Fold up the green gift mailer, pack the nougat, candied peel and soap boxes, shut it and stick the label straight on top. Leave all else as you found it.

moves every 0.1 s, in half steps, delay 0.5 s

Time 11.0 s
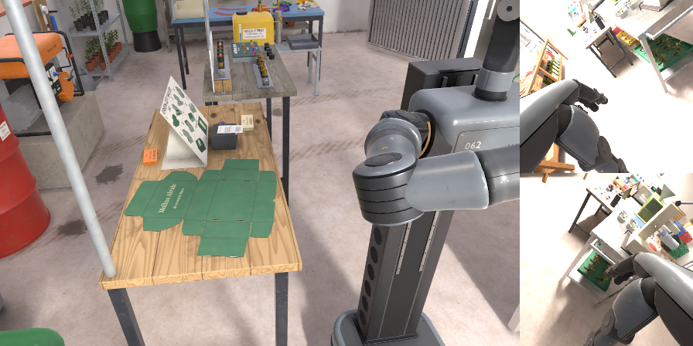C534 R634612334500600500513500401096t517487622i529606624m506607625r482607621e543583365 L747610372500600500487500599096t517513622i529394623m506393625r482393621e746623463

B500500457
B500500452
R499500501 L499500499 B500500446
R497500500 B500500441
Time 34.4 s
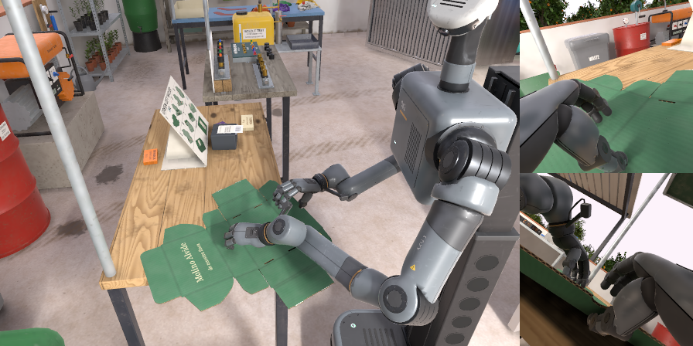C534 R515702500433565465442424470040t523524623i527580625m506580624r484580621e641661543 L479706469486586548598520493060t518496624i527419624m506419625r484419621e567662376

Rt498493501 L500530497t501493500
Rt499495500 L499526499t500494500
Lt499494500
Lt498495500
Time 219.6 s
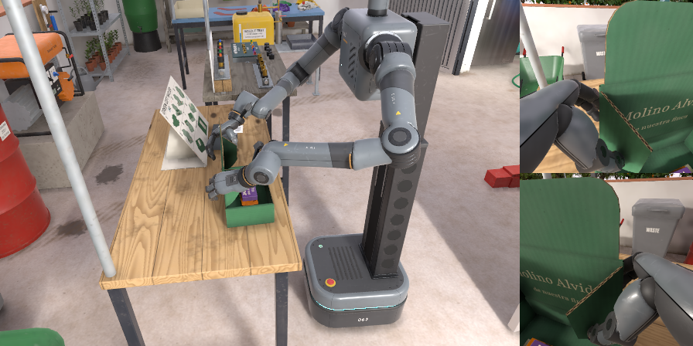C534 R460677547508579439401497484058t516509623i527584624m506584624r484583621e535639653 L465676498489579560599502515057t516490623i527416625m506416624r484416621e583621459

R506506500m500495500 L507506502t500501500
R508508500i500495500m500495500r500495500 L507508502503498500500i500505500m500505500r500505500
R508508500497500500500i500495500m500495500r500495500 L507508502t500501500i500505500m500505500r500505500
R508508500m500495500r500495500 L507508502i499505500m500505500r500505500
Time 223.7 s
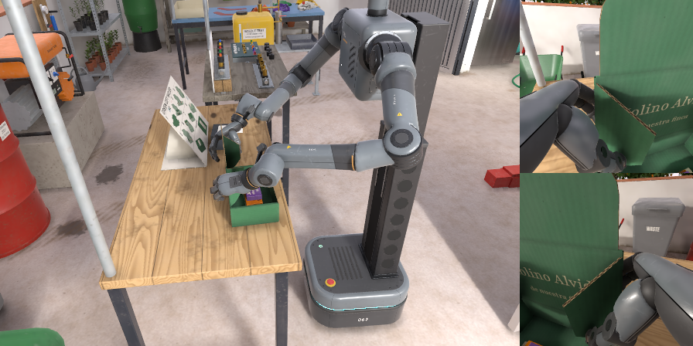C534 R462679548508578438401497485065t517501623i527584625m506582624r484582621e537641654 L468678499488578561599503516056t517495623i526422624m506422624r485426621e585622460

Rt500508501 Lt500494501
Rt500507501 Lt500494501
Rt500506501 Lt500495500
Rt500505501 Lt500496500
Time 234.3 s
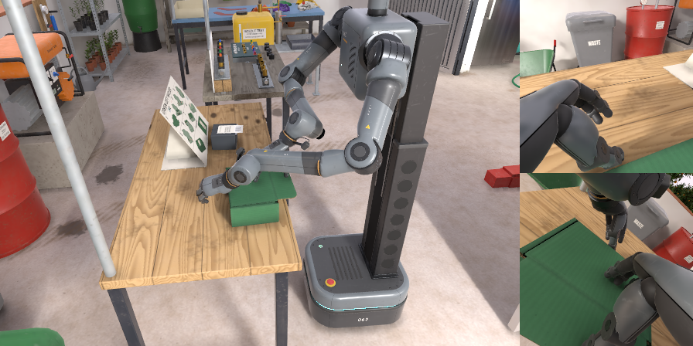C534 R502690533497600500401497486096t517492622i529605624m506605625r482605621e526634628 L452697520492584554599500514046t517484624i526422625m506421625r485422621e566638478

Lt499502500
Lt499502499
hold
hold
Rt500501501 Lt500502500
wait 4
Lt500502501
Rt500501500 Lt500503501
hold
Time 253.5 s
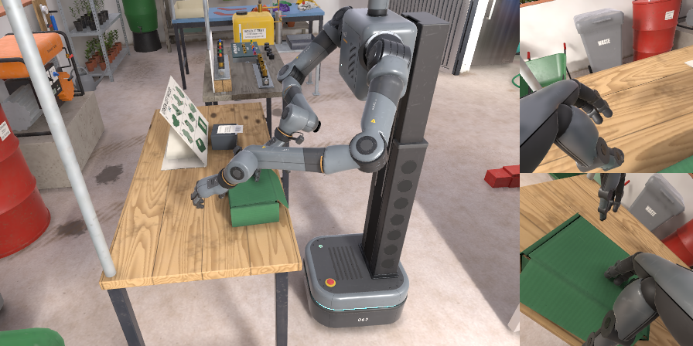C534 R504688533511599501402511486096t517489622i529605624m506606624r482605621e525633628 L452687499494591542599500515048t516486624i526422625m506421625r485422621e567630470

Rm500489503 L543474458482502495500
Rm500488503 L513490485493502498500
Rm500486503 L500500497
Rm500486503
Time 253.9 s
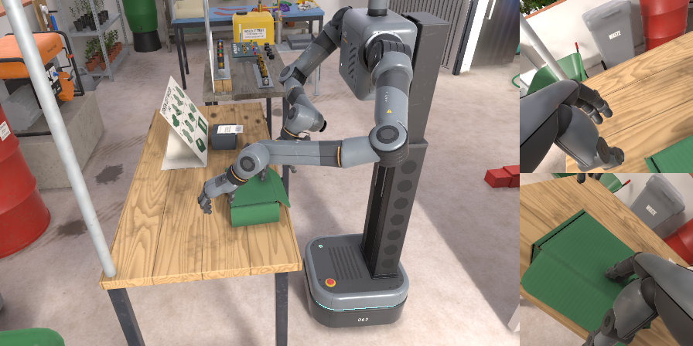C534 R508688534511599502402511486096t517489622i529604624m506610623r482605621e527635629 L462678480496597524599501515047t517486624i526422625m506421625r485422621e575619460

Rm500486502
R506506500500500506500m500486502e499498501
R507502499498500521500m500485502e497498500
R503496497495500530500
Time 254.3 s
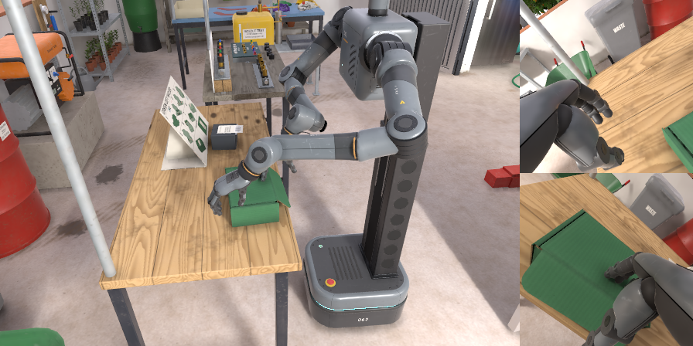C534 R508688534511599502402511486096t517489622i529604624m506609624r482605621e527635629 L470673473498599514599500514047t517486624i526422625m506421625r485422621e583611455

R497490497494500532500m500498500
R496492498494502532500m500502500
R496496498494502535500m500505500
R494498500494500535500m500507499e499496490
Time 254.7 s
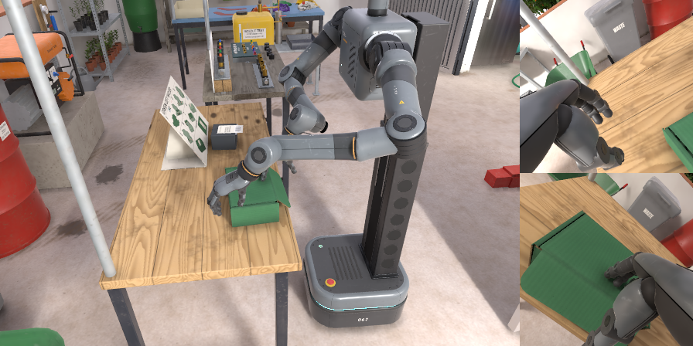C534 R508689534506600501401506485096t517489622i529604624m506599626r482605621e526634629 L470673472498599514599500514047t517486624i526422625m506421625r485422621e583611455

R494498500494500532500m500507499
R497498500498500521500m500506499
Rm500504499
Rm500503499
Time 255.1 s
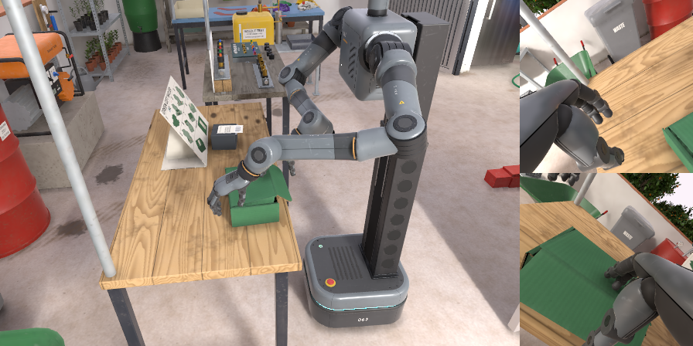C534 R507687533481598497403481486095t517489622i529604624m506595626r482605621e527635628 L470673472498599514599500514047t517486624i526422625m506421625r485422621e583611455

hold
hold
R494496500500500492500m500499500
R490490498502500485500
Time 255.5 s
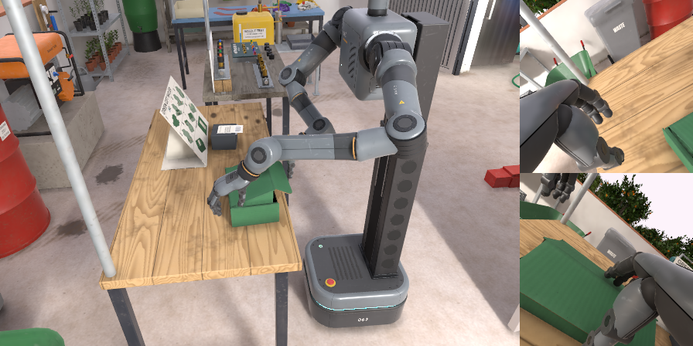C534 R506686533462592495409462487096t517489622i529604624m506604625r482605621e527634626 L470673472498599514599500514047t517486624i526422625m506421625r485422621e583611455

R485494498500500500500
R476500498498500521500
R473500498495500530500
R472494496495500530500e492490488
R469490496496500522500t499501500
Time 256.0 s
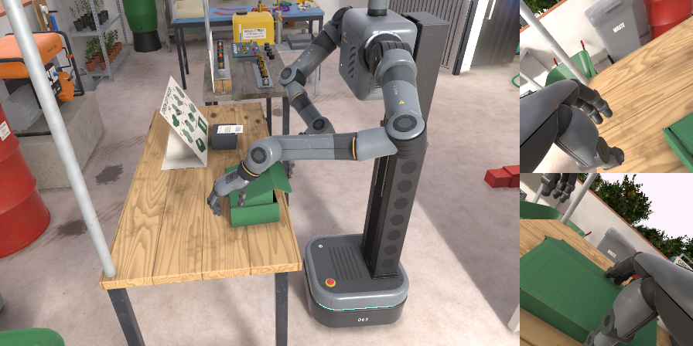C534 R505685533466594495407466487096t517489622i529605624m506605624r482605621e526634627 L470673472498599514599500514047t517486624i526422625m506421625r485422621e583611455

R468488497498500515500 L499500501
R479492498500500508500t499503501
R492498500t500503501
hold
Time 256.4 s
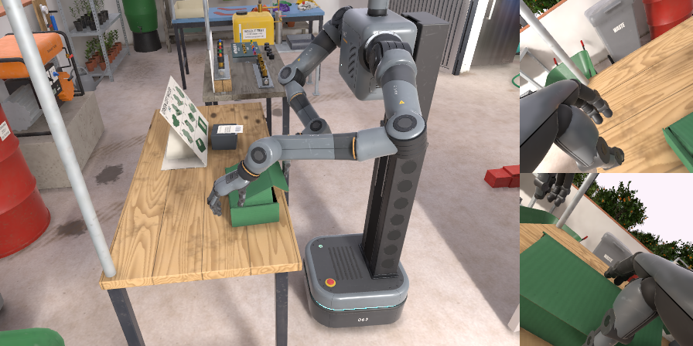C534 R501685532456590494411455487096t517488622i529604624m506605624r482605621e526634626 L470673472498599514599500514047t517486624i526422625m506421625r485422621e583611455

hold
Rt501502501 L464518511510498502500
L431536526521496502500
L425544548528498504500
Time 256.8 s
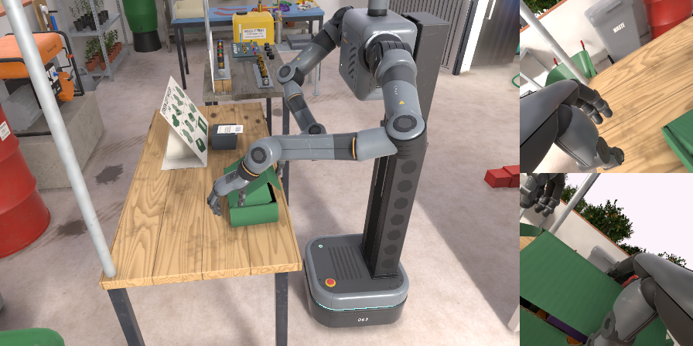C534 R495682532445583492418444488096t516488622i529604624m506605624r482605621e524632624 L470673473498599514599500514047t517486624i526422625m506421625r485422621e583611455

L438544563528500504500
L453542576527500505500
L464538585527498505500
R500500500 L474540592524498505500
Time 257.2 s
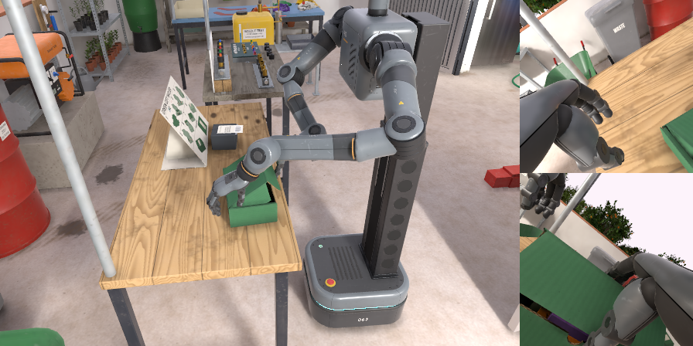C534 R495682532445583492418444488096t516489622i529604624m506605624r482605621e524632624 L467674473497599516599500515047t517486624i526422625m506421625r485422621e581613456

L479540593520500504500
L486538591515500505500
L495534583511500503500
L509530568508500500500
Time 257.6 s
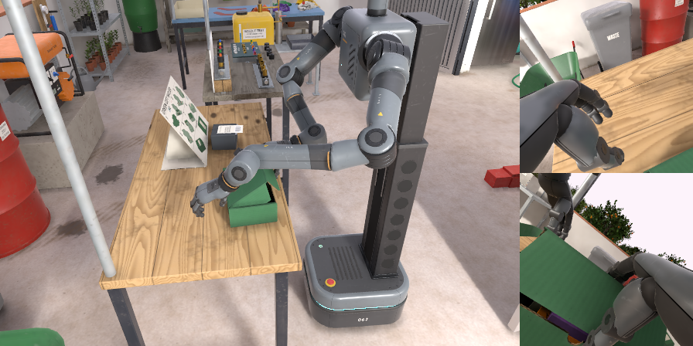C534 R494682532445583492418445488096t517489622i529604624m506605624r482605621e524632624 L453684486495593536599499515047t517486624i526422625m506421625r485422621e569624464

R499500499 L515522549506500500500
R489500497500498492500 L512512525
R478502496502498482500 L504504507
R472504496504498478500
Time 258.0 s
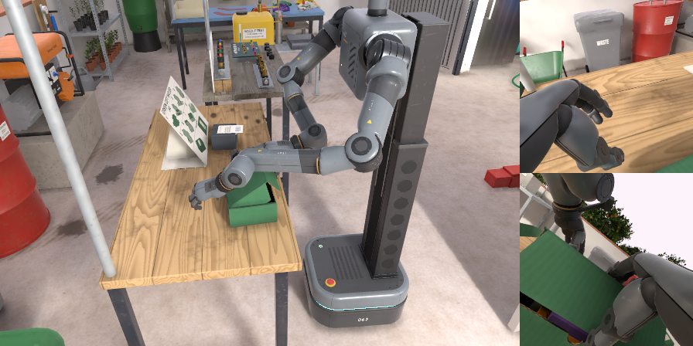C534 R495682532445583492418444488096t517489623i529604624m506605624r482605621e525632624 L448692506492586550599500516047t517486624i526422625m506421625r485422621e564633473

R472504496504498478500
R472504496504500478500
R473504495502500479500e490488501 Lt500502500
R483504497501500486500 Lt500503500
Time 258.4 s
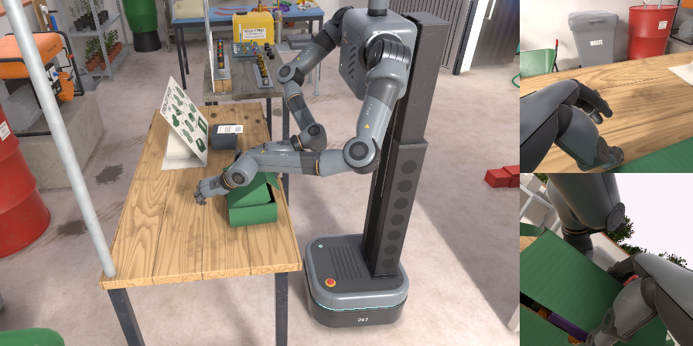C534 R494683531447584492417446487096t517489622i529604624m506605624r482605621e524631624 L450696517492584554599500516045t517484624i526422625m506421625r485422621e565638478

Rt501503501
Rt501503501
Lt500504500
Ri500503499m500493501r500496500
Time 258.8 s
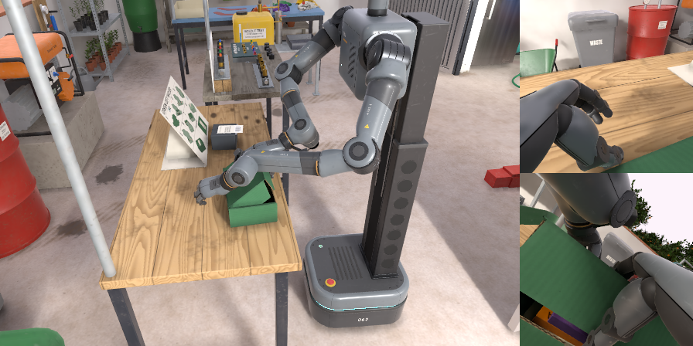C534 R489684530462593494409462485096t517488622i529604624m506605624r482605621e523630626 L450697517492584554599499515045t517483624i526422625m506421625r485422621e565638478

Ri500498501m500489501r501489502
Ri499489503m500489501r501489502
Rm500489500r501489501 Lt500504499
R500500500i499489502m500489500r501489501
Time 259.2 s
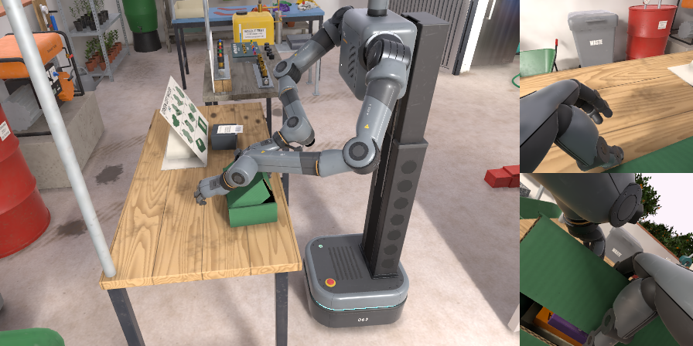C534 R487684530469595495406468485096t517489622i529604624m506605624r482605621e522629626 L450697517492584554599499515045t517483624i526422625m506421625r485422621e565638478

R501500501500500500500i499489502m500489500r501489501
Ri499489502m500489500r501489500 Lt499502500
R503502500i499489501m500489499r501489500
Ri499489501m500489499r501489500 Lt500498501
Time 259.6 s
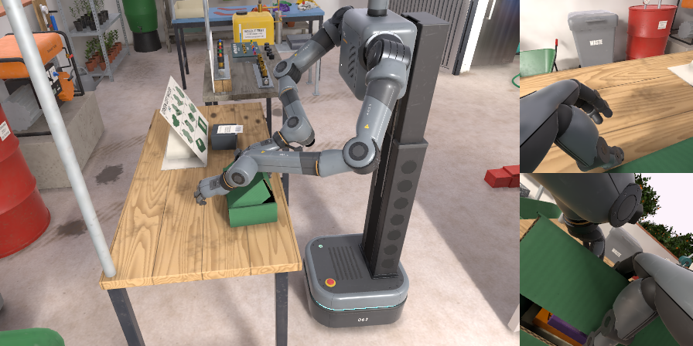C534 R486684530468595495407468485095t517487622i528599626m506598625r483597623e522628626 L450697517492584554599499515047t517485624i526422625m506421625r485422621e565638478

hold
hold
Rr501489499
Ri499494500m500496500 Lt500499500
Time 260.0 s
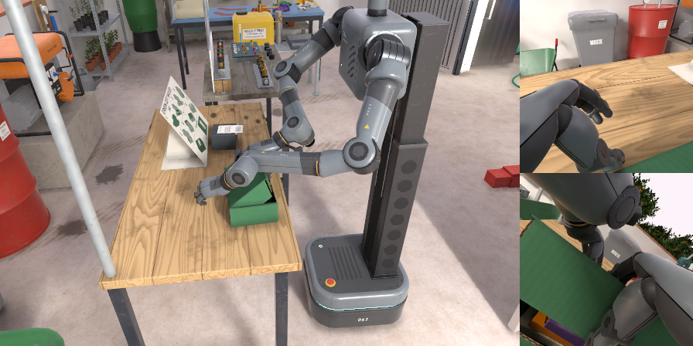C534 R486684530467594495407467485089t518486622i528592627m506591625r484589623e521628626 L450697517492584554599499515049t517488623i526422625m506421625r485422621e565638478

Ri499493500
Rt500506502i499494500m500497500r500494499
Ri499494500m500497500
R500504500500500494500i499494500m500496500r500496499
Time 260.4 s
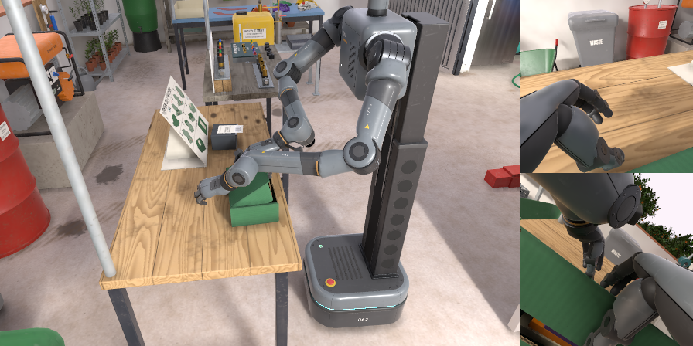C534 R486684530468594495407467485081t518486622i527584628m506582625r485580623e522629626 L450697517492584554599499516047t517486624i526422625m506421625r485422621e565638478

R500506500500500489500
R500510500502500485500
R500512500502500485500
R501516501503500483500
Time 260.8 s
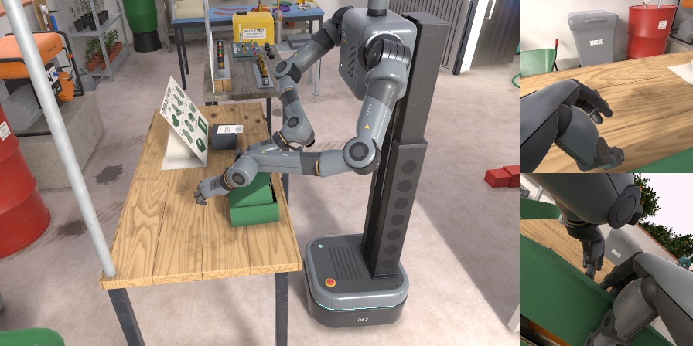C534 R486684530468594495407467485077t518486622i527581628m506579625r485576623e522629626 L450697517492584554599499516047t517485624i526422625m506421625r485422621e565638478

R501518501503500483500
R500514500502502487500m500494500
Rm500495500
hold
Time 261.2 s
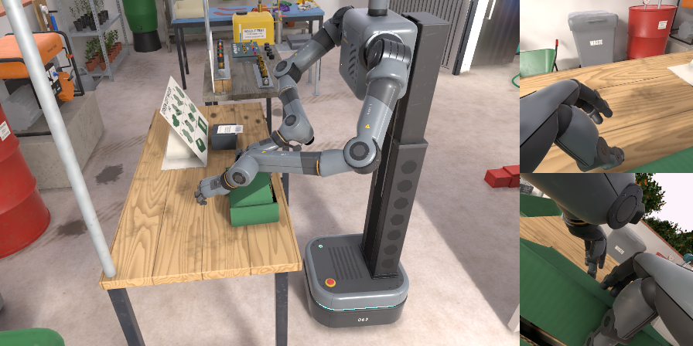C534 R487684530473596495405473484078t518486622i527581628m506579625r485576623e521628626 L451697517492584554599500516047t517485624i526422625m506421625r485422621e565638478

hold
R499512501500500492500t499490495i500499500m500499500r500500501
Rt498486493i500499500m500499500r500501500
R497510500t498487493m500501500
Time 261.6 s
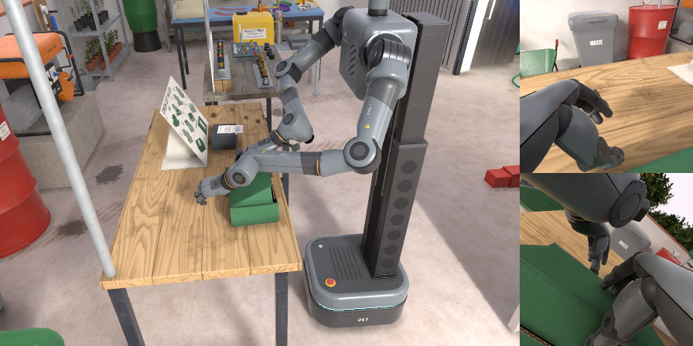C534 R487685530478597497404478484080t517485621i527581628m506580625r485576623e522629626 L451697517492584554599500516047t517485624i526422625m506421625r485422621e565638478

Ri500501500m500501500r500500499
Rt500501500i500501500
Rt501503502
Rt501504503
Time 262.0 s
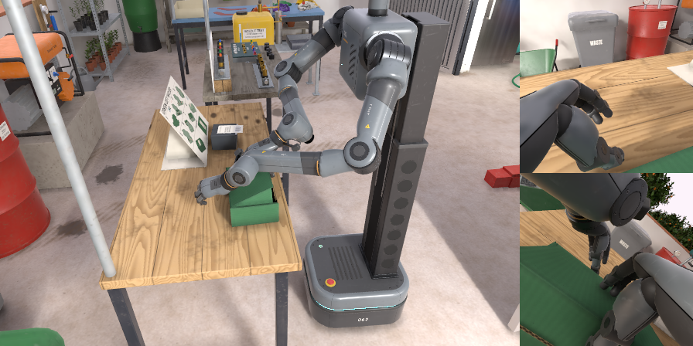C534 R488686530479598497404479484085t517479619i527582628m506580625r485576623e522629626 L450697517492584554599500516047t517485624i526422625m506421625r485422621e565638478

Rt500503502
Rt500502501
hold
Rt500498499
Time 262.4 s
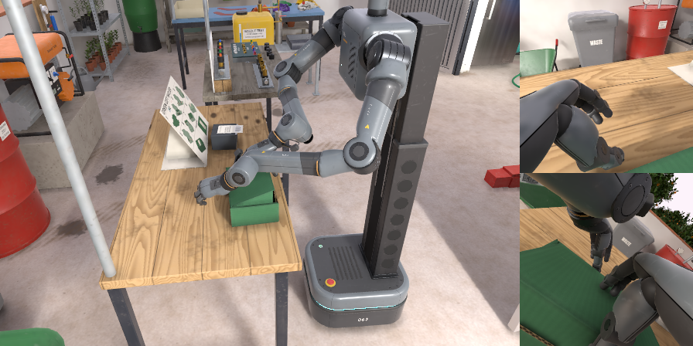C534 R487687530481598497403481484093t516471614i527581628m506580625r485576622e522629626 L450697517492584554599500516047t517485624i526422625m506421625r485422621e565638478

hold
R503500500t500498499 L499496496499500501500
R518500502500502494500 L493478466493502501500
R534500504502502487500 L490458430486506499500
R542502505503502486500t500499500m500499500e503504503 L496448411482508501500e496444449
R544504506503502486500t500501500e504504502 L511450408480510502500
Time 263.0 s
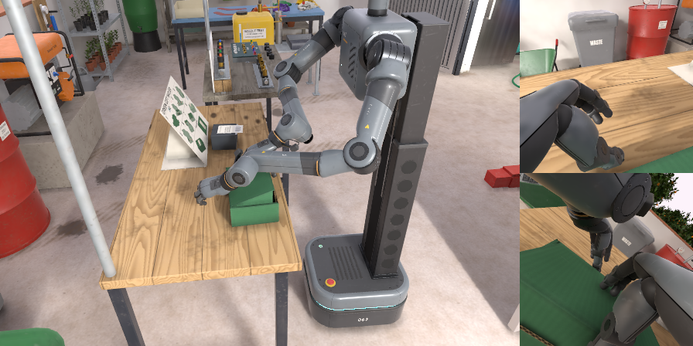C534 R487687530481598497403481484089t516476617i527582628m506580625r485576622e522629626 L450697517492584554599500516047t517485624i526422625m506421625r485422621e565638478

R542508505503502486500t500499499e506508503 L532454416483514505500
R537512504502500487500 L549458430487516509500
R531514504500500489500t500499500 L567460446491522514500
R525516504502500490500t500501501 L582464457495528515500
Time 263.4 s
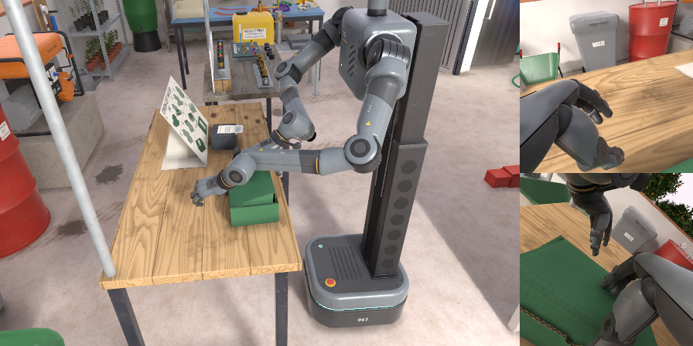C534 R493687531488599498402488486089t517476617i527583628m506581625r485576622e522630626 L449690505493588546599501512047t517485624i526422625m506421625r485422621e564631471

R515510502502500493500t500499500 L592466464498530518500
L590470471498530518500
L556480484500520511500
L519492496
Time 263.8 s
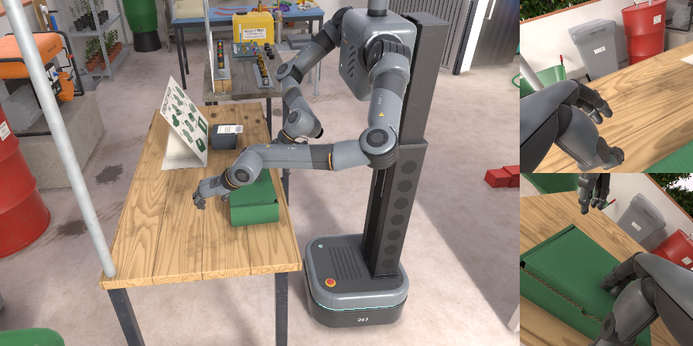C534 R501689532496600499401496486089t517476617i527583628m506580625r485576622e523631627 L457681490492592538600507502047t517485624i526422625m506421625r485422621e571623463

hold
hold
hold
L501500499
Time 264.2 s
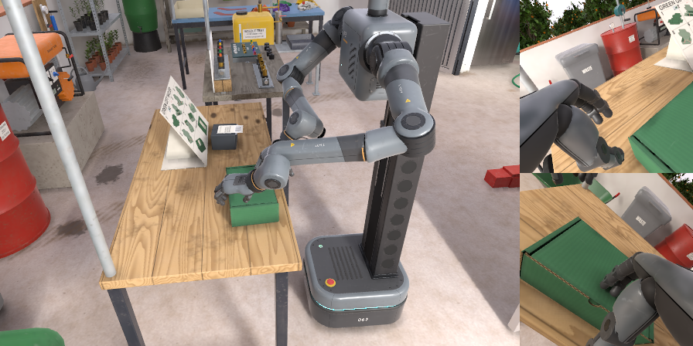C534 R504690532500600500401500486087t517478618i527582628m506580625r485576622e525633627 L475674483488592536596520481047t517485624i526422625m506421625r485422621e587609454

R501484507t500516506i502515497m500494500r501492499
R498454518500500506500t500521506i501509496m500488499
R490442542500502511500t500519505i500504497m500489500
R485452569499502517500t500512501i500494499m500495500e486482565
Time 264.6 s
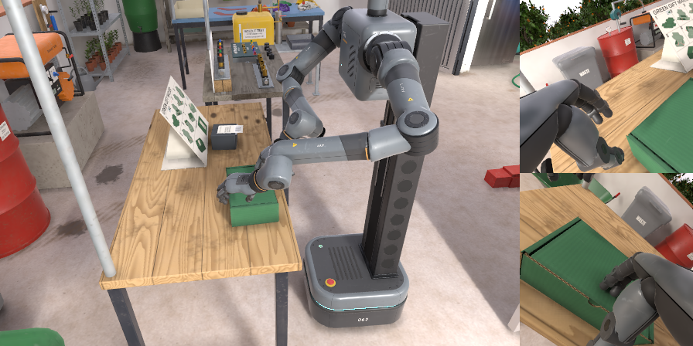C534 R503690532500600500401500486088t517477618i527581628m506580625r485576622e525633627 L476674483488592537596521479047t517485624i526422625m506421625r485422621e589608454

R481468591499504523500t500511500i499490500m500498500e491480585
R477476605499504525500t500511500i499488500e499478596
R479480610499504525500t500512500i499489500e506476601
R477480608500504527500t500513500i499488500e512472598
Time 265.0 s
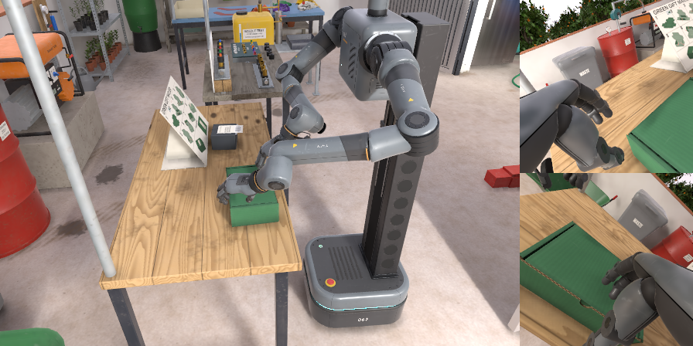C534 R502683537496600500401496487068t517495623i527590625m506570624r486568621e523631632 L476674483488592538596520480047t517485624i526422625m506421625r485422621e589608454

R477482608499506528500t500513500i499494500e517468596
R476484609499506528500t500513500i499495500e525462594
R476492609500504527500t500505499i500496499m500498499e532460590
R476502609500504527500t500501500i500498500m500499500e539462584
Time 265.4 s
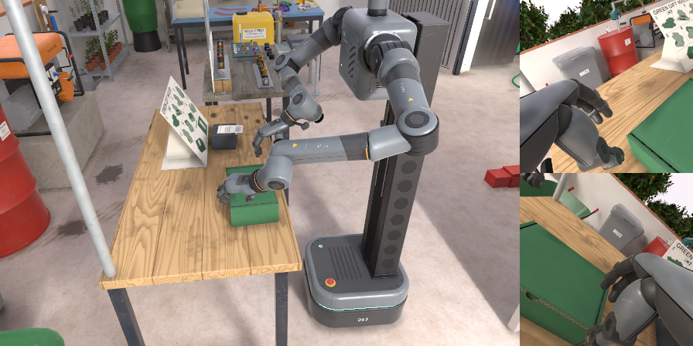C534 R498677555480598499403480489050t517507624i526578625m506568625r486568621e522628646 L476674483488592538596521480047t517485624i526422625m506421625r485422621e589608454

R474510611499506528500t500501500i500499500e542462575
R474514611499506528500t501511498i500495499m500498500e543462567
R475516608498504527500t500502500i500500499m500501500e544466557
R475516608498504527500t500500501i500501500m500501500e542468548
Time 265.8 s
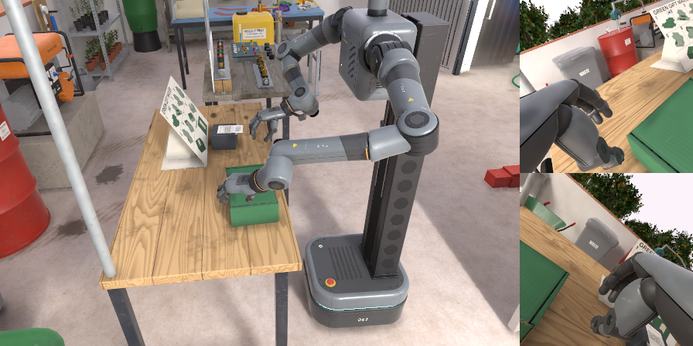C534 R491672581458591498409458492028t517524624i525568625m506568624r486568621e527618672 L476674483488592538596521480047t517485624i526422625m506421625r485422621e589608454

R474518611499506528500i500503501e537474537
R473516609499506528500t500499500e533478530
R473516609499504528500e527482524
R473518609499504528500e522488518
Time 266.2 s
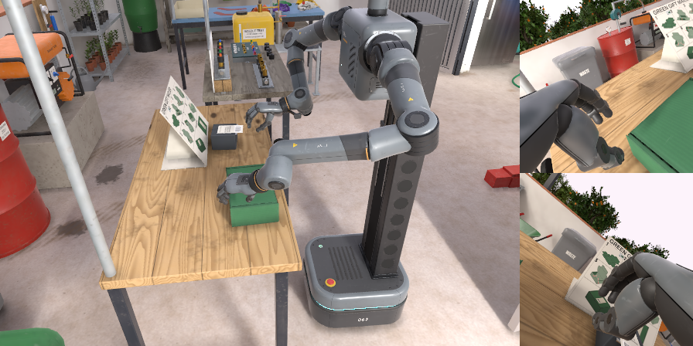C534 R486674602443582499418443495021t517528623i525565624m506566624r486568621e534612684 L476674483488592538596521480047t517485624i526422625m506421625r485422621e589608454

R480514584499504520500e514496509
R491506541498502510500
R498500510500502503500
R500498497
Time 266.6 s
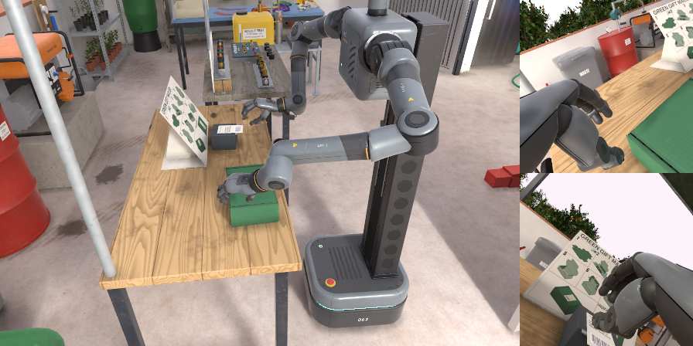C534 R480677625427568500432427499025t517526624i525568625m506567624r486568621e542606693 L476674483488592538596520480047t517485624i526422625m506421625r485422621e589608454

hold
hold
hold
R499544499500498500500
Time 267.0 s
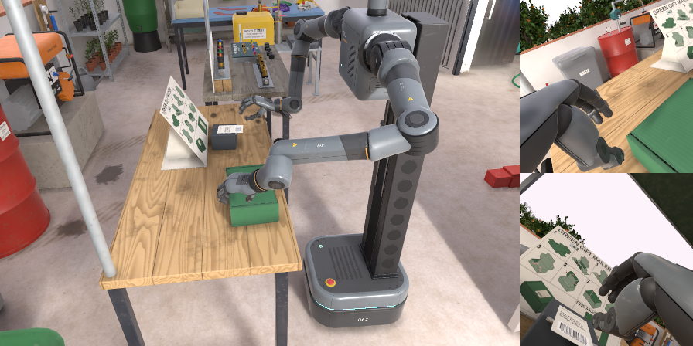C534 R476679640419559500441419501025t517526623i525568625m506567624r486568621e546604695 L476674483488592537596520480047t517485624i526422625m506421625r485422621e589608454

R500586497
R497586497
R490558498e488540473
R483530499
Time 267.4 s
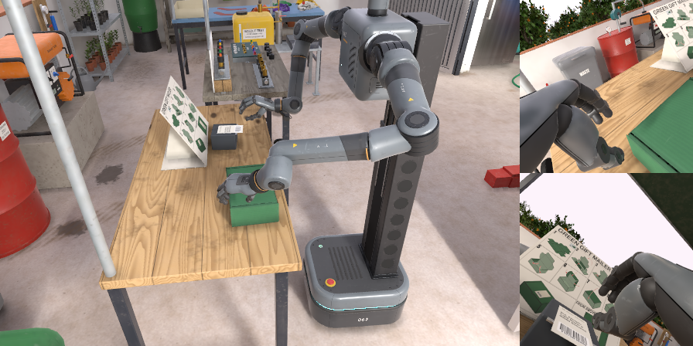C534 R476679639419559501441419501025t517526623i525568625m506567624r486568621e546605695 L476674483488592537596520480047t517485624i526422625m506421625r485422621e589608454

R479508501
R476498500
R476498500
hold
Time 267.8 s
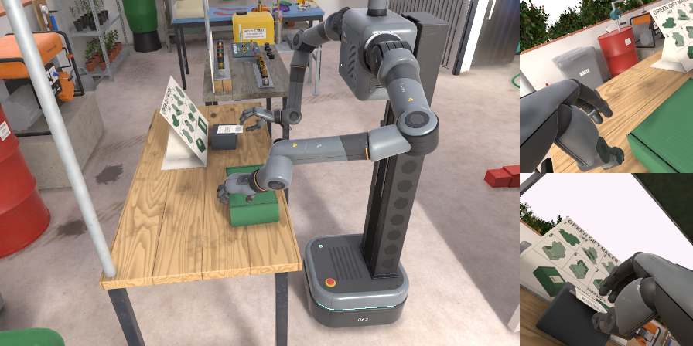C534 R475694639419559500441419500025t517526623i525568625m506568624r486568621e544614690 L476674483488592537596520480047t517485624i526422625m506421625r485422621e589608454

R497500500
R500500500
hold
R500498500t500502500i500497500m500498500r500496500
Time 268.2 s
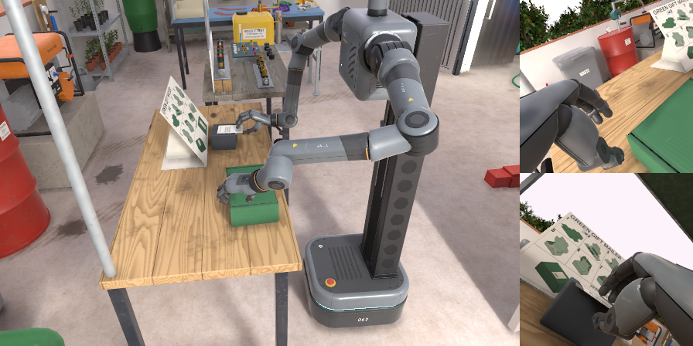C534 R470696639419559500441419500025t517526623i525568625m506568624r486568621e542617687 L476674483488592537596521480047t517485624i526422625m506421625r485422621e589608454

R501496499t500505500i499495500m500495500r501494500
R503492500i499494500
R501490501t500504500m500496500
R501490501m500499500
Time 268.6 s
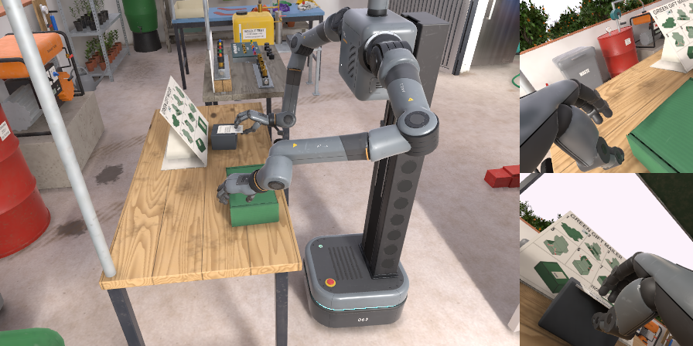C534 R469696639419559500441419500025t517526623i525568625m506568624r486568621e542617687 L476674483488592537596520480047t517485624i526422625m506421625r485422621e589608454

R501492499t501510497i500494498m500497499
R501492499t500501500i500499500m500499500
R500494500i500502500
hold
